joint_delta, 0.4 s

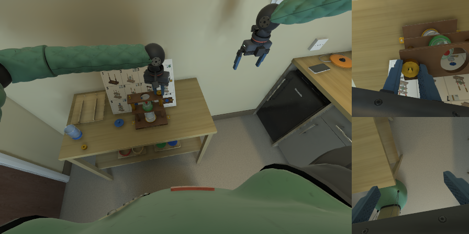R joints -40 122 18 114 104 -57 36, 662 -476 338, 0 0 -100, 0 -100 0, 110. L joints 81 27 -97 111 79 -82 -116, 656 -34 246, -1 0 -100, 35 94 -1, 27. Torso joints 799. Base. Camera 133 -18 805, 54 -10 -84, -19 -98 0

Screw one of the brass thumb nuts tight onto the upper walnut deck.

L501500499502496501489516 B500500500
